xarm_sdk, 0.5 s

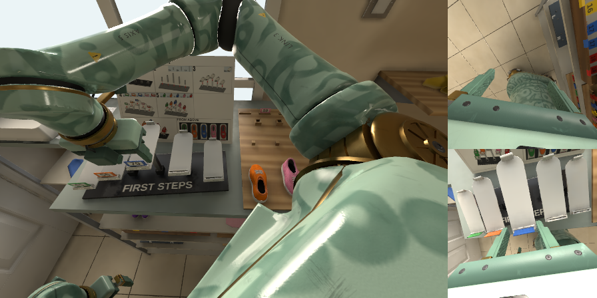R 451 -102 1002, 21 -20 -96, -72 -69 -1, 56. L 377 167 660, 0 0 -100, 0 -100 0, 110. Base. Head -50 49. Camera 146 -59 1299, 42 -50 -76, -76 -65 0
right.set_servo_cartesian([451.4, -102.4, 1002.4, -179.3, -16.9, -46.4])
right.set_gripper_position(433)
left.set_servo_cartesian([376.6, 166.5, 660.3, 180.0, 0.1, 0.0])
left.set_gripper_position(850)
base.move(0.0, 0.0, 0.0)
head.move(-49.6, 49.1)

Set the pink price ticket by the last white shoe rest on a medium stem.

right.set_servo_cartesian([451.1, -102.1, 1029.2, -179.2, -16.9, -46.4])
left.set_servo_cartesian([376.4, 166.4, 660.4, 180.0, 0.0, 0.0])
